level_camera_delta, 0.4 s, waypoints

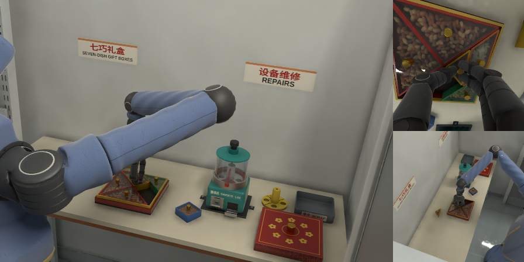R -184 947 1582, 0 99 11, 12 -11 99, 1, tips 0 -14 177, 15 9 178, -15 11 179. Base. Camera 1012, 3 41 91, 100 -8 0

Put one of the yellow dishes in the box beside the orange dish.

R500499499500500500511t500493500i500509500m500507500
